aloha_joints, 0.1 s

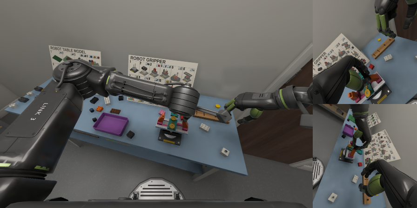R joints 80 95 -71 128 107 -61 -19, 342 -307 1042, 1 -1 -100, 64 77 0, 25, tips 15 27 124, 24 67 125, 7 67 125, -10 40 66, -22 39 59. L joints 93 3 -91 112 55 -83 86, 371 -131 1008, 0 -2 -100, -90 44 -1, 9, tips 15 -34 123, 23 -55 124, 5 -62 125, -11 -43 56, -22 -42 51. Torso joints 437. Base. Head 0 49. Camera 100 -3 1403, 66 0 -75, 0 -100 0
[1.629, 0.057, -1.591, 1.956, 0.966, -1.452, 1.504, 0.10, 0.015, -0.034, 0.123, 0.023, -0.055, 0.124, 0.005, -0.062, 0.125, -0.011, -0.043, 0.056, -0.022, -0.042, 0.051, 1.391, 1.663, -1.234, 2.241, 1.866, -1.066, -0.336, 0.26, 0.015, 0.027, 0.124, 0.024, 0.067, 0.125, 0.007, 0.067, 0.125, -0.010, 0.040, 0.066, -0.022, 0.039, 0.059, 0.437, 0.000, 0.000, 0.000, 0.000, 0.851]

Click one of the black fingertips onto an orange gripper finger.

[1.627, 0.057, -1.594, 1.955, 0.963, -1.450, 1.504, 0.00, 0.014, -0.055, 0.115, 0.022, -0.052, 0.123, 0.005, -0.046, 0.117, -0.011, -0.044, 0.055, -0.022, -0.042, 0.051, 1.391, 1.662, -1.234, 2.240, 1.867, -1.066, -0.336, 0.26, 0.015, 0.027, 0.124, 0.024, 0.067, 0.125, 0.007, 0.067, 0.125, -0.010, 0.040, 0.066, -0.021, 0.039, 0.060, 0.437, 0.000, 0.000, 0.000, -0.002, 0.850]
